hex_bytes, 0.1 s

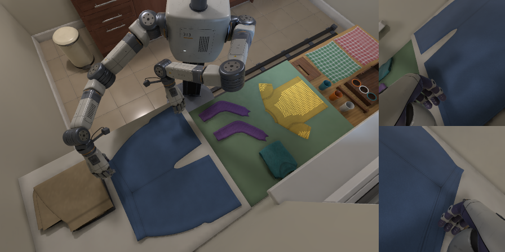R -359 870 137, 0 100 0, 51 0 -86, 46, tips 15 16 124, 21 77 125, 4 77 125, -12 78 122, -28 79 109. L -62 860 453, 0 100 0, -48 0 88, 45, tips 15 -17 124, 21 -77 125, 4 -77 125, -13 -78 121, -27 -80 109. Base. Camera 914, 3 93 37, 100 -3 0

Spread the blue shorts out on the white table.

7FF7FF8218028017F886A80080080080080080080080080080080080080080080080080D8427FD7FF7E7868800800800800800800800800800800800800800800800800800800
